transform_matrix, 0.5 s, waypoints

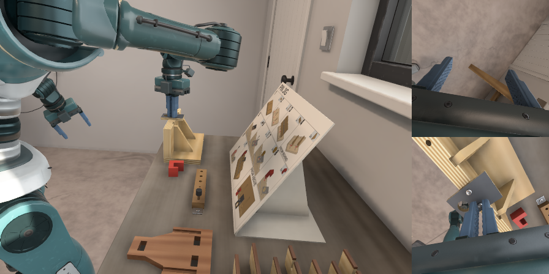R 461 -58 977, 0 -1 -100, 22 -98 1, 8. L 299 316 861, 49 9 -87, 83 -36 43, 88. Base. Camera -146 -682 1240, 73 57 -37, 63 -78 5
right matrix: 0.976 0.218 -0.003 0.461 0.218 -0.976 -0.008 -0.058 -0.005 0.007 -1.000 0.977; gripper: 0.008
left matrix: 0.268 0.830 0.489 0.299 0.930 -0.355 0.092 0.316 0.250 0.431 -0.867 0.861; gripper: 0.088
base: 0.000 0.000 0.000

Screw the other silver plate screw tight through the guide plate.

right matrix: 0.643 -0.766 -0.005 0.462 -0.766 -0.643 -0.013 -0.058 0.007 0.012 -1.000 0.977; gripper: 0.000
left matrix: 0.268 0.830 0.489 0.299 0.930 -0.355 0.093 0.316 0.251 0.430 -0.867 0.861
